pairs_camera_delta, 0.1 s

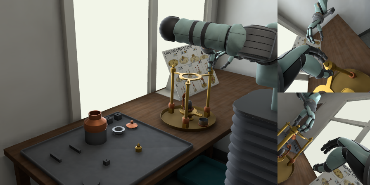R 423 -150 1662, -67 74 6, -71 -63 -31, 44, tips 12 11 105, 20 68 106, 6 67 105. L 346 -116 1520, -1 93 36, -41 32 -85, 32, tips 12 -17 105, 20 -61 105, 6 -61 105. Base. Camera 698, 0 -93 -36

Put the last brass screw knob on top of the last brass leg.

R: position x=+0 y=+0 z=+0 thumb thumb_x=+0 thumb_y=+0 thumb_z=+0 index index_x=+0 index_y=+0 index_z=+0 | L: position x=-1 y=-24 z=-11 grip=+1 thumb thumb_x=+0 thumb_y=+0 thumb_z=+0 index index_x=+0 index_y=-1 index_z=+0 middle middle_x=-1 middle_y=-1 middle_z=+0 | base forward=+0 left=+0 turn_left=+0.0
